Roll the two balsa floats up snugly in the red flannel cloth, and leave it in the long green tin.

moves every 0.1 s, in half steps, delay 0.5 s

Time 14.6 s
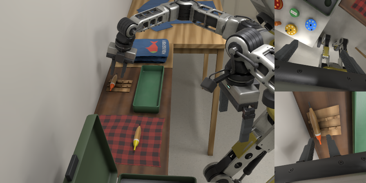C534 R473678561474597504595526485032e545626601 L554633420500600500481500598110e601609373

R496518500501500503500
R491532500502500505500
R488540500
R487540502501500503500
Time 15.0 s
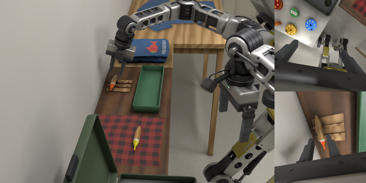C534 R472678565473596504595527485032e547626603 L554633420500600500481500598110e600609374

R488536500501498503500
R490528501
R495516502
hold
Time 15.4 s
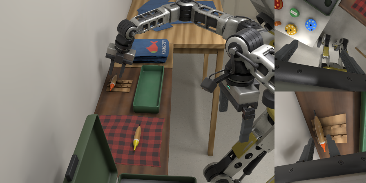C534 R471683565471596505594530485032e547627603 L554633420500600500481500598110e601609374

hold
R501500498500500500496
hold
R500500500500500500496
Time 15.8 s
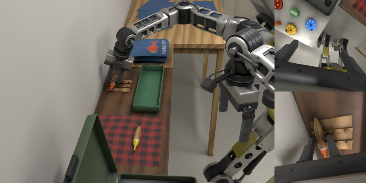C534 R468690566470595505594531486032e545630602 L554633420500600500481500598110e600609374

hold
R500500500500500500496
hold
R500500500500500500496
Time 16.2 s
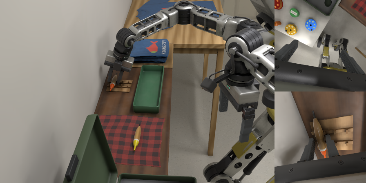C534 R468690566469595505594531486028e545630602 L554633420500600500481500598110e600609374

hold
R500496500500500500496
R500474500
R501450494
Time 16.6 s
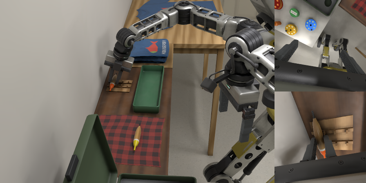C534 R468690566469595505594531486021e545630602 L554633420500600500481500598110e600609374

R505440475499500497500
R509444452498500495500
R514464427498500492500
R518488407499500490500e465480453
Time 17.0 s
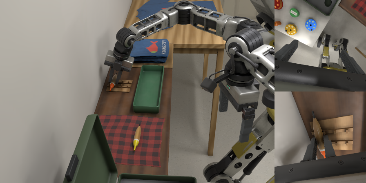C534 R468690566470595505594531486019e545630602 L554633420500600500481500598110e600609374

R521500394500500488500
R519502394500500488500
R521504394497500489500
R521504394497500489500
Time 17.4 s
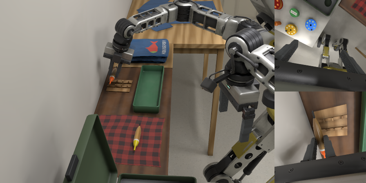C534 R470678558472596504595528486019e544626600 L554633420500600500481500598110e600609374

R521504394497498489500
R521504394497498489500
R521504394499500490500
R521502394499500490500
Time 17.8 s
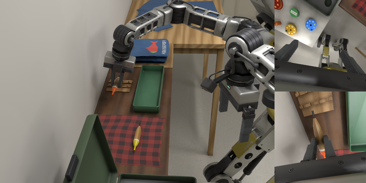C534 R474677536480598504597520486019e536623588 L554633420500600500481500598110e600609374

R521502394497500489500
R520506396497498489500
R519514405499498490500
R517526418499500493500
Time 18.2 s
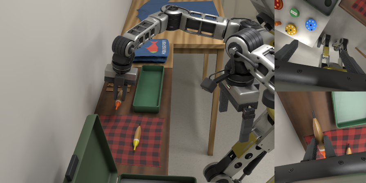C534 R478678513488599501598512486019e529623572 L554633420500600500481500598110e600609374

R511544449498500495500
R504558477
R498554495
R498540499
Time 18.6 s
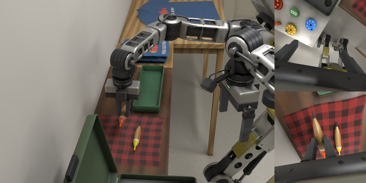C534 R482679491497600500599503486019e525625553 L554633420500600500481500598110e600609374

R499520502
hold
hold
R500500500
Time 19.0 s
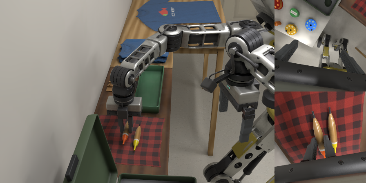C534 R484689481500600500599500486019e525630541 L554633420500600500481500598110e600609374

R500500500500500500510
R500500500500500500507
hold
hold
R500496500
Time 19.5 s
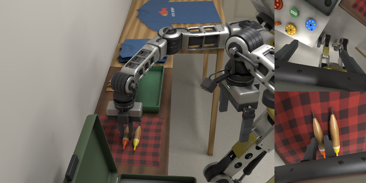C534 R484693481500600500599500486019e525633541 L554633420500600500481500598110e600609374

R500478500
R503460499
R514460499e501468507
R530470496500500500496e499474511
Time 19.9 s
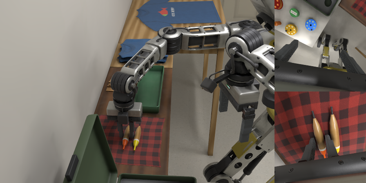C534 R484693481500600500599500486026e525633541 L554633420500600500481500598110e600609374

R560486492
R588500487
R599508487
R596516488
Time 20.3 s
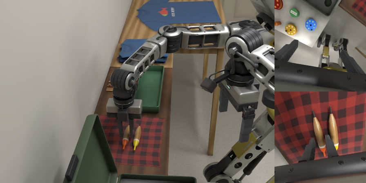C534 R484689481500600500599500487026e525630541 L554633420500600500481500598110e600609374

R567530492
R534544496
R513542498
R503530499
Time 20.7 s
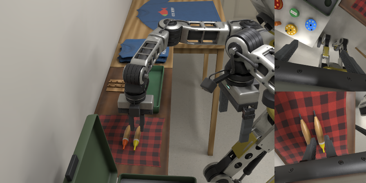C534 R496685480500600500599500487022e525626546 L554633420500600500481500598110e600609374

R500516500
hold
R500502500500500500497
R500504500501500498496
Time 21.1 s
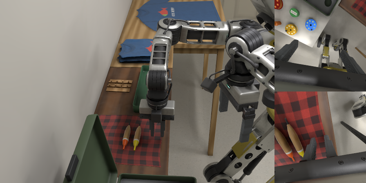C534 R511691478499600500599501486022e525628548 L554633420500600500481500598110e601609374

hold
R500502500500500500503
hold
hold
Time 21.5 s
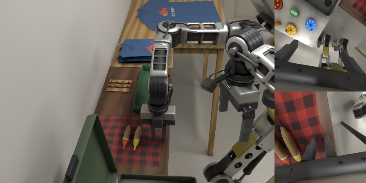C534 R511695478500600500599500486022e524630548 L554633420500600500481500598110e600609374

hold
R499504502500500500495
hold
hold
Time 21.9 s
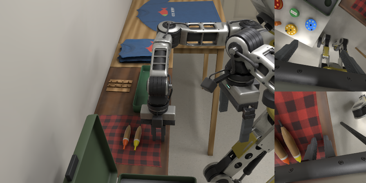C534 R511695477500600500599500487021e524630548 L554633420500600500481500598110e600609374

hold
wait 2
R499504502500500500497
hold
R498504499502500501496
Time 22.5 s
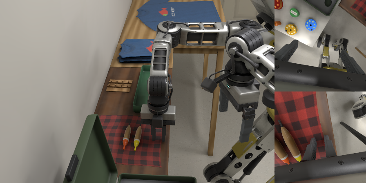C534 R511695477500600500599500487021e524630548 L554633420500600500481500598110e601609374

hold
R499502502500500500497
hold
R500502500500500500497
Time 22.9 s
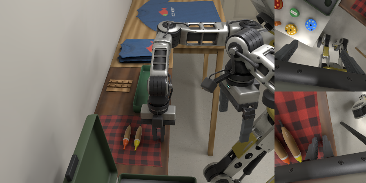C534 R511695478500600499599500487014e524630548 L554633420500600500481500598110e600609374

hold
R498496499
R493476501500500500505
R486456501
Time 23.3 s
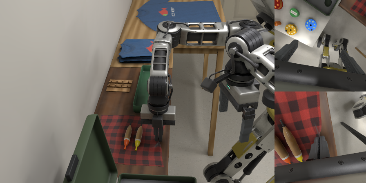C534 R511695478500600500599500486003e524630548 L554633420500600500481500598110e600609374

R473448503
R462450506
R450458506
R445470508
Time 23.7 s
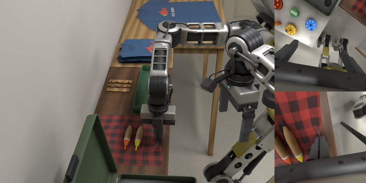C534 R511694478500600500599500487002e524630548 L554633420500600500481500598110e600609374

R443482507
R452492507500500500500
R473498503
hold
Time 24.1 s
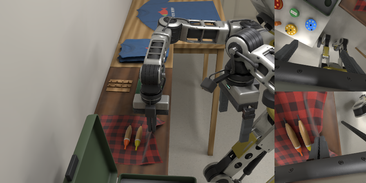C534 R504683479500600500599500486002e525625548 L554633420500600500481500598110e600609374

hold
hold
hold
R477510503
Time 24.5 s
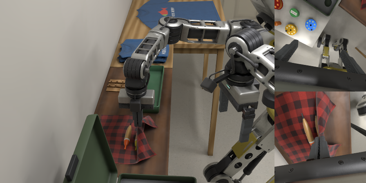C534 R494680480500600500599500486002e525625545 L554633420500600500481500598110e600609374

R455520507
R448528507
R449532505
R456538505
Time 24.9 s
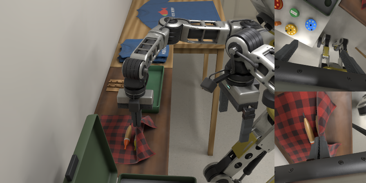C534 R493680480500600500599500486002e525625545 L554633420500600500481500598110e600609374

R463544504
R476542502
R490536501
R514520499
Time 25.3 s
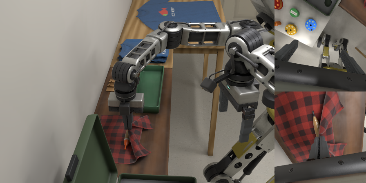C534 R485684481500600500599500486002e525627542 L554633420500600500481500598110e600609374

R534506496
R546502496
R550502494
R551502492
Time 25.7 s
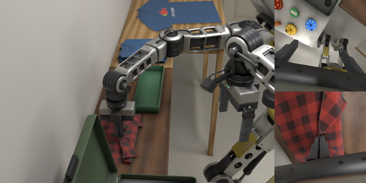C534 R478693482500600500599500486002e526633536 L554633420500600500481500598110e600609374

R550502494
R547502494
R541502496501500498510
R525502496
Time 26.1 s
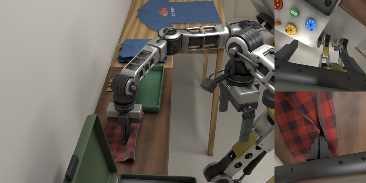C534 R485695481499600500599501486002e525633540 L554633420500600500481500598110e600609374

hold
hold
R500496500
R500474500
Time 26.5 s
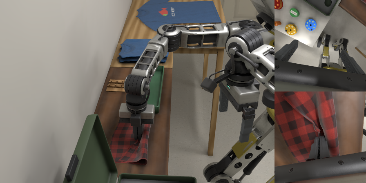C534 R495695480500600500599500486005e524632545 L554633420500600500481500598110e600609374

R500446500499500502500
R501438498501500507500e504456505
R501446498502500513540e504460505
R503464499503500523540e504468509
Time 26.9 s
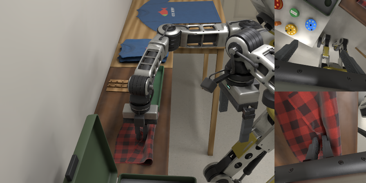C534 R497695480500600500599500486012e524632545 L554633420500600500481500598110e600609374

R502478501505500532540e505470512
R502484501504500537540e506468506
R501484498505500540540
R503484499505500540521
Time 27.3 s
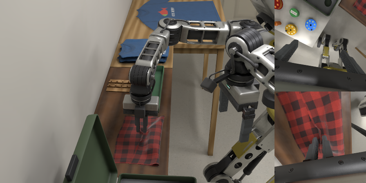C534 R497685479496600501599504487012e525626546 L554633420500600500481500598110e601609374

R503484499505500540500
R503484499505500540500
R503486499506500538500
R503486499504500537500
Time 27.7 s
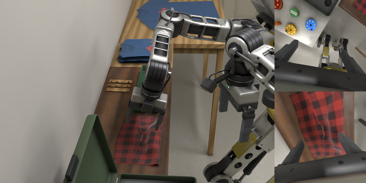C534 R497679479473596504595527487100e526619548 L554634420500600500481500598110e600609374

R503488499503500539500
R503488499505500540500
R503490499506500538500
R503492499506500538500
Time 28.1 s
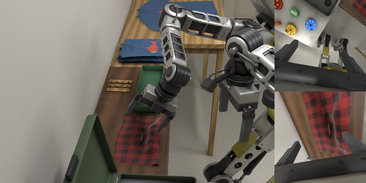C534 R498676479446584507583555489110e527613546 L554633420500600500481500598110e600609374

R503492499505500540500
R504494500505500540500
R504494500505500540500
R504494500506500538500
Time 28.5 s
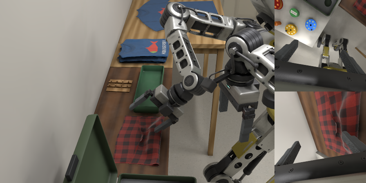C534 R499673479424564510564577491110e529610540 L554633420500600500481500598110e600609374

R505494498504500537500
R505496498504502534500
R504498500504502530500
R503510499504500521500
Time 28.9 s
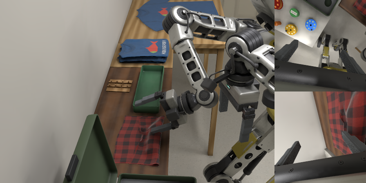C534 R499672479409539512539592495110e531610531 L554633420500600500481500598110e600609374

R503522499503500511500
R502518501
R500506500
hold
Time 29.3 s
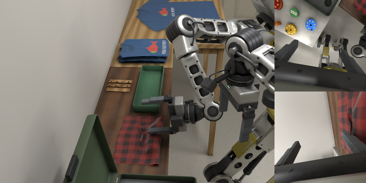C534 R500671479402513514513599498110e533614521 L554633420500600500481500598110e600609374

hold
R477506503
R455506507
R445506508
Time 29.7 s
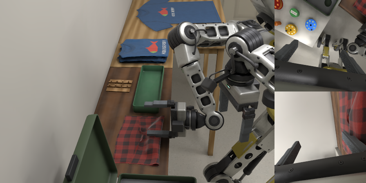C534 R501673479401505514505600499109e534618516 L554633420500600500481500598110e600609374

R443506507
R440506508
R440508508
R440508508
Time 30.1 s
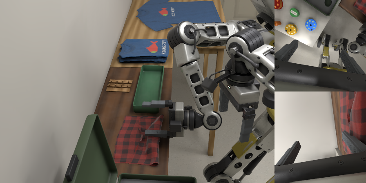C534 R498673479401505514505600499109e534618517 L554633420500600500481500598110e601609374

R440508508
R440508509
R441508510
R442508509
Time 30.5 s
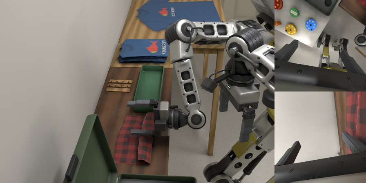C534 R486673481401505514505600500109e532617521 L554633420500600500481500598110e600609374

R442506509
R449502508
R465494505
R490482501
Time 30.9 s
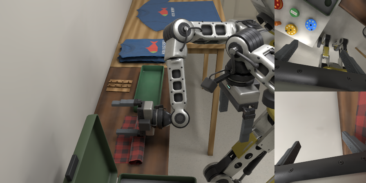C534 R473674483401505514505600499109e531618524 L554633420500600500481500598110e601609374

R517472498
R554480494
R581492491e512478484
R588502487
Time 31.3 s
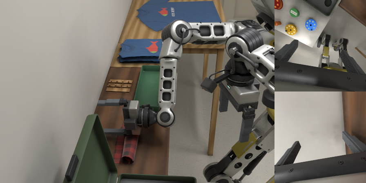C534 R462674484401506514506600499110e530620526 L554633420500600500481500598110e601609374

R578506489
R550516494
R524526498
R507520499
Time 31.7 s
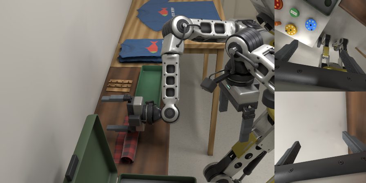C534 R469670483401506514506600500110e530616527 L554633420500600500481500598110e600609374

hold
hold
hold
R478506502
